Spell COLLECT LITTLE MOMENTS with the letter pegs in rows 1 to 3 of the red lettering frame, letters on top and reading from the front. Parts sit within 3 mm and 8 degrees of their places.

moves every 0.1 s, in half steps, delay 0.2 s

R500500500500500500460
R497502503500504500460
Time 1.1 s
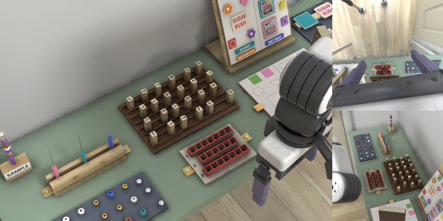C553 R544697361500600500426500432110e604662424

R494506509500512500460
R486510517500524500500
R475516527500538500460
R467522537500552500460
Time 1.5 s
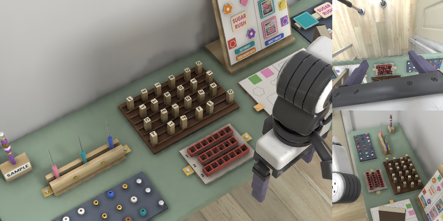C553 R542698363500600500421500439086e605661423

R458526548500566500460e508498500
R452532555500578500460e497510505
R445536561500586502460e485528513
R440540566501594502465e486518509
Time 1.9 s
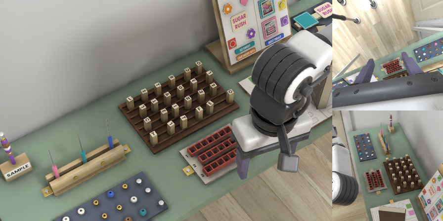C553 R534703372501600500402501480053e606661423

R436542571502602500500e479522510
R435544575500606500500e476516505
R431546578500610502500e472524508
R430546582501612502500e466526506
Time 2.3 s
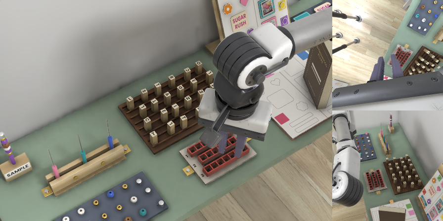C553 R521712386501600499413501549018e602666425

R428546580502612500500e460518503
R431546578500610500500
R431544576500608500500
R434544573502604500500
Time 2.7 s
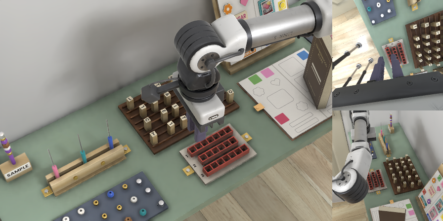C553 R507722403501600500475501597018e594669426

R437542569502600500500
R442538563501590502500
R448532558501582502500
R456528549500570500500
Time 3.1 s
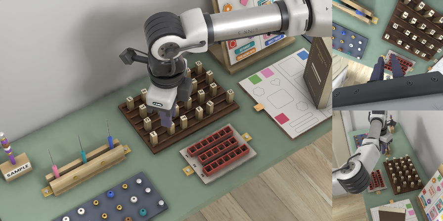C553 R494731418501600500544500590018e584671424

R462524540500558500500
R473518529500542500500
R481510518501528502500
R489506510501516502500
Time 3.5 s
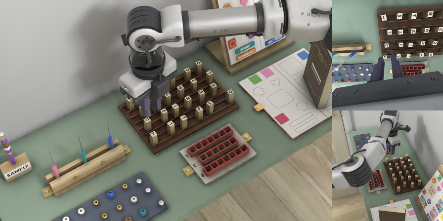C553 R486736427501600500578499563018e576673422

hold
hold
R500502500
R500512500
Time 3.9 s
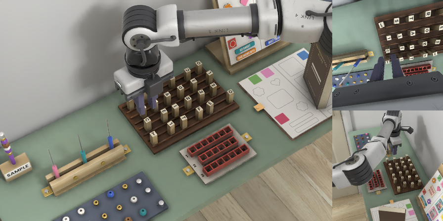C553 R485737428500600500582500557018e575674422

R502528500
R502544500
R502552500
R500542500
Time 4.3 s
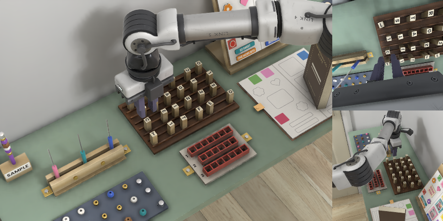C553 R485742428500600500582500557018e576676423

R500528500
R500520500
R500520500
R500518500
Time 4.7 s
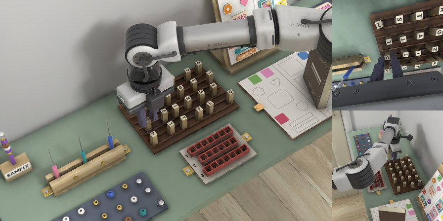C553 R485749428500600500582500557018e575679424

R500514500500498500489
R500508500
hold
hold
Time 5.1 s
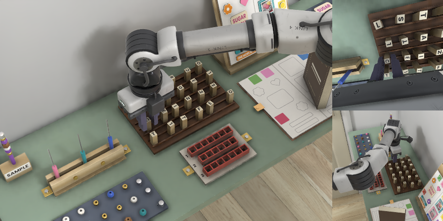C553 R485752428500600500581500558011e575681424

R500498498
R500490498
R502478499500498500500
R509464496500486500500
R519456490500468500500
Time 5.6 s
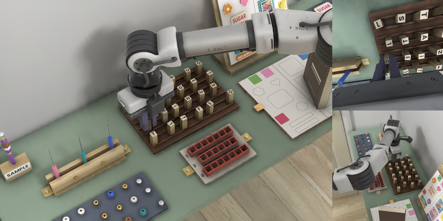C553 R485751428500600500581500558011e575680424

R533454481500444498500
R546456472500420498500
R557470468500402500500
R562484465500392500500
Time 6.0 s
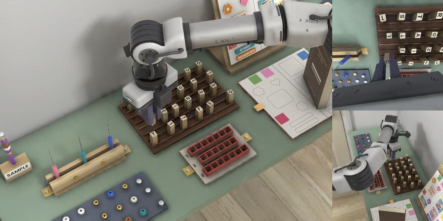C553 R491742425501600501561499579011e582675425

R562498463498390500500
R558504464499394498500
R550508471499410498500
R540512477500428500500
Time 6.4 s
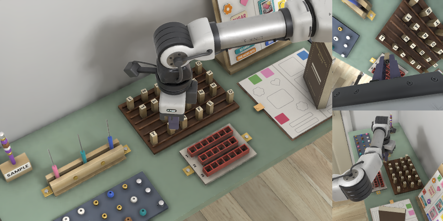C553 R503739417500600500489500599011e594676428

R526514485500454500500
R512510493500476500500
R503506497
hold
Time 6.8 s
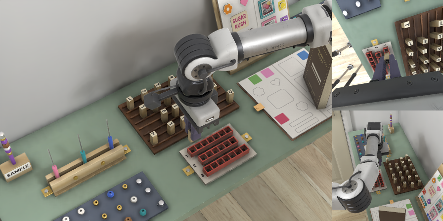C553 R510741413500600500447500585011e599678429

hold
hold
R500508500
R500516500
R500526500
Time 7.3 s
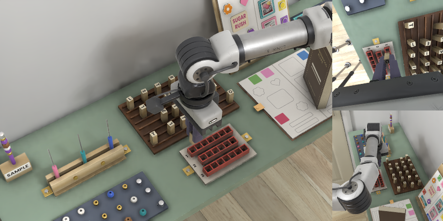C553 R510742413500600500445500584011e599679429

R500530500
R498528500
R498524500
R500520500
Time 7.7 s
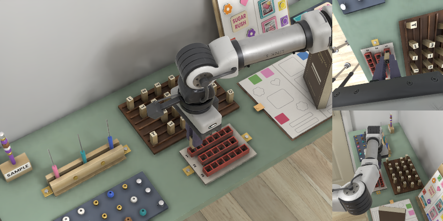C553 R510747413500600500445500584011e599681430

R500516500
R500514502
R500512502
hold
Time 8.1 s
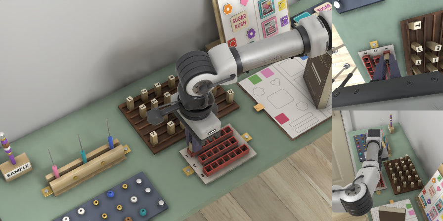C553 R510751413500600500445500584011e598683430

R500502500
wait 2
R500502500500500498510
R500502500500500498507
hold
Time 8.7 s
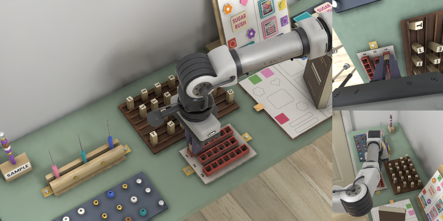C553 R510752413500600500445500584011e598683430

hold
hold
R500500500
R500496500
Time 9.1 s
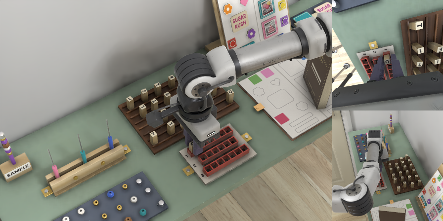C553 R510752413501600500445500584018e598683430

R500486500
R500474500
R500462500
R501458506500494500500
R503462521500482500500
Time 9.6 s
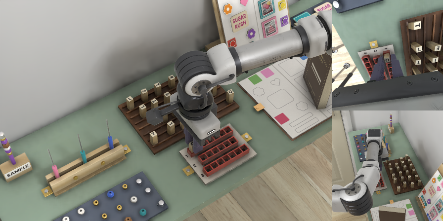C553 R510749413501600501445500584018e598681430

R504472544500464498500
R504486571503446497500
R505496594505428495500
R507500610507414496500
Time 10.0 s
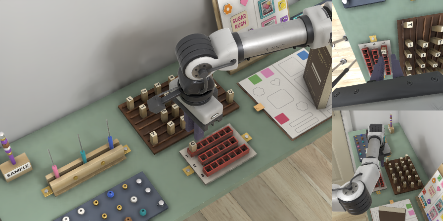C553 R511742419502600501431500573018e600680430

R507500621509406498500
R508500627509402498500
R506500625508402500500
R508502617508406500500
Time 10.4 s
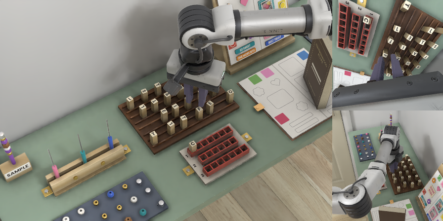C553 R512741442501600507402500520018e602683431

R507506602508418502500
R505508585507432504500
R502510560505452503500
R501510533504474501500
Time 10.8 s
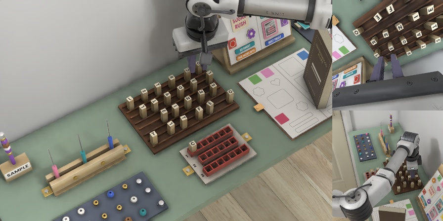C553 R513742465496599510409500458018e602687431

R499506512502490500500
hold
hold
hold
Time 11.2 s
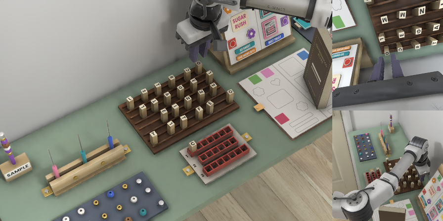C553 R514744471493599511418500443018e602689432

R498510500
R498520500
R498530500
R500534500
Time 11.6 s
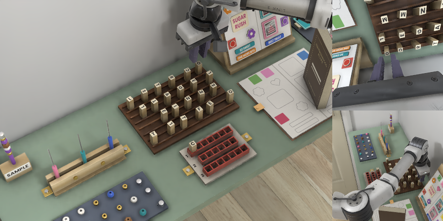C553 R514746471493599511418500443018e602690432

R500530498
R500520500502500500489
R500510500
hold
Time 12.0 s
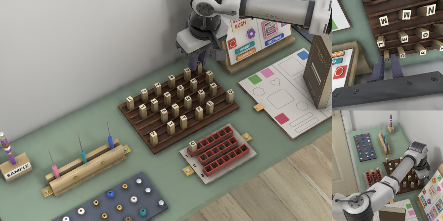C553 R513751471493599512418500443018e602692432

hold
R500498500
R500490500
R500480498500502500500
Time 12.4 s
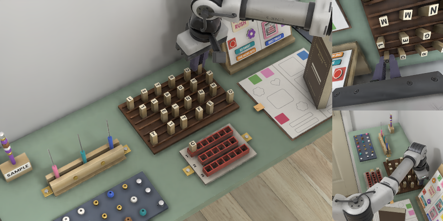C553 R514752471492599512418501443011e603693432

R500466484500512500500
R499454467500528500500
R500450438500550500500
R501456414498572500500
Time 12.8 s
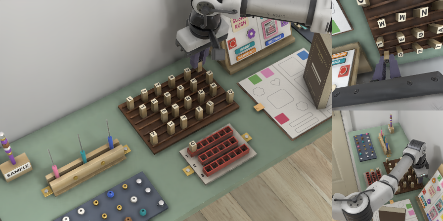C553 R513745468493599513413501451011e603689432

R503472392498588500500
R501484381498598500500
R501496373498604500500
R501502371498604500500
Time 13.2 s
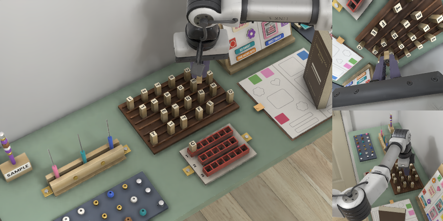C553 R514739447501599514400500508011e603681430

R501510379498598500500
R500514393498588500500e470494495
R501512418500568500500e476500497
R501510445500546500500e482502498
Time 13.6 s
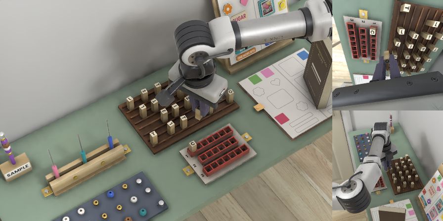C553 R514740423510599510429500570011e598677429

R500506471498524500500e490498498
Re496498499
hold
hold
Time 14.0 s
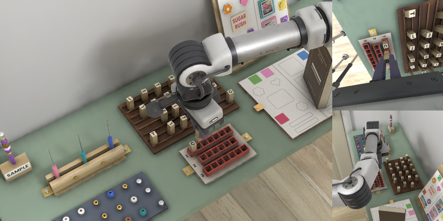C553 R514741415512599507445501584011e596677428

R500508500
R500516502502500500500
R500524502
R500528500
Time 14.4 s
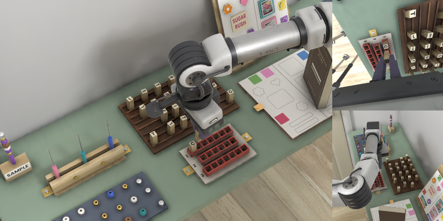C553 R514743415512599508445500584011e596677429

R500528500
R498524500
R500520500
R500516500
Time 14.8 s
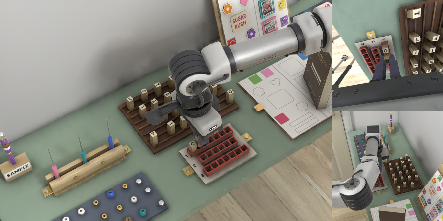C553 R514748415512599508445500584011e595680429

R500514500
R500512500
hold
hold
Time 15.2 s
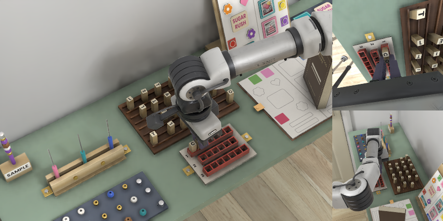C553 R514752415512599508445500584011e595681429

hold
R500500500500502500510
R500500500500502500508
R500500500500500500500
hold
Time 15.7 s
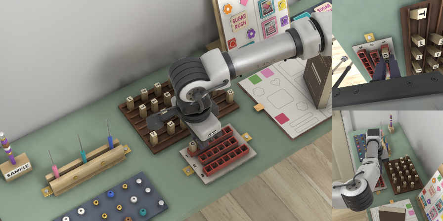C553 R514752415512599508446500584011e595681429

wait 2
R500496500
R500486500
R500474500
R500464500
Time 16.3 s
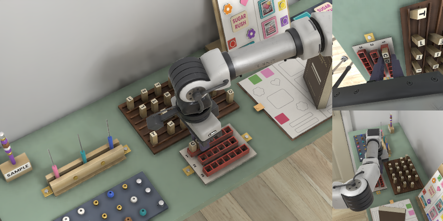C553 R514751415512599508446500584019e595681429

R492460506
R480464514500498498500
R460474530503494495500
R440486546506492491500
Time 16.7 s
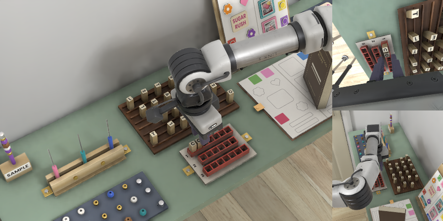C553 R513744416512599508446500584019e594677428

R422496560507492489500
R410502569509490488500
R407502575509488488500
R405502574511488490500
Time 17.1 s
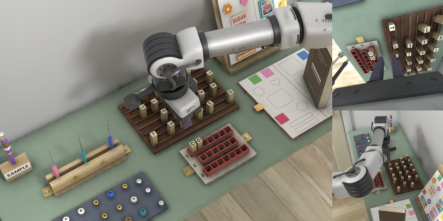C553 R500741426518598512441501581019e577678424

R415506566510490492500
R428510555508490492500
R449510542508492494500
R472510524
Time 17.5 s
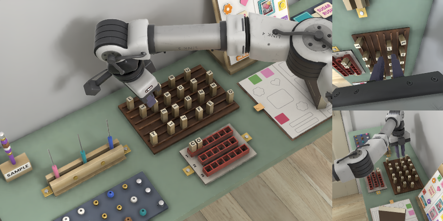C553 R482742441524595520435501576019e554684413

R489506512
hold
hold
R500502500
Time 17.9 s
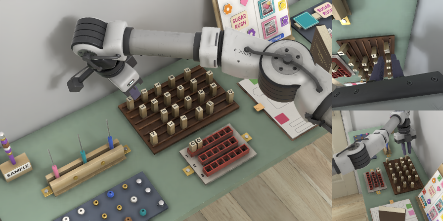C553 R476743445526594523433500574019e549686409

hold
R500506500
R500514500
R500524502
R500532502
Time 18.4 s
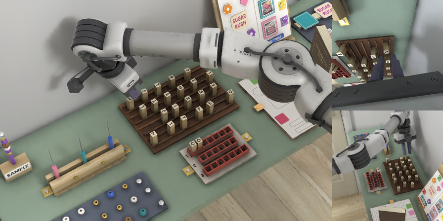C553 R476744445526594523433500574019e549687409

R500532500
R500524498
R500514500500500500488
hold
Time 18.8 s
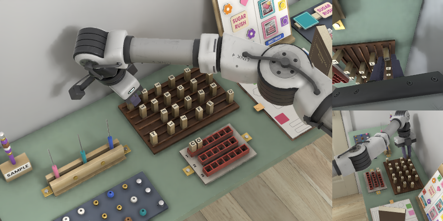C553 R476750445526594523433500574019e549689409

hold
hold
hold
hold
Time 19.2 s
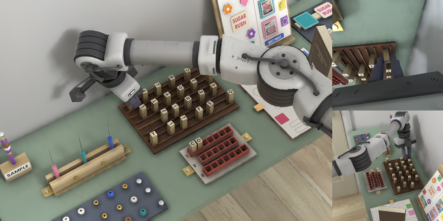C553 R476751445526594523433500574011e549690409

R500496500
R500486500
R502472499
R505458495
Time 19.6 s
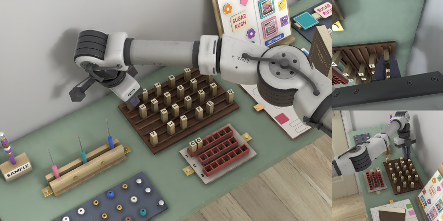C553 R476750445526594523433500574011e549689409

R520452486500502500500
R541452473500506498500
R567462458500508498500
R587476444500510500500
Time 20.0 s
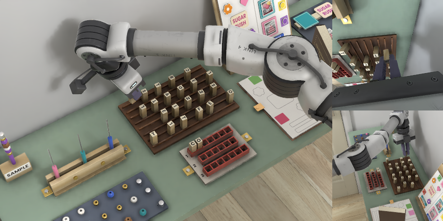C553 R480741442526594523434500575011e554683412

R599490435500510500500
R607500430498512500500
R604506432496512499500
R596512438498510500500
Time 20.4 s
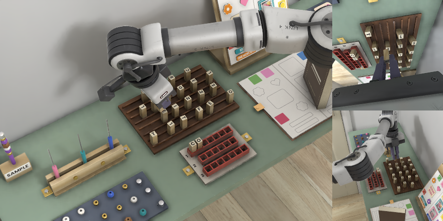C553 R500738430527594522440499580011e574675422

R578514448499508498500
R556512464499506498500
R532508479498504500500
R514504491
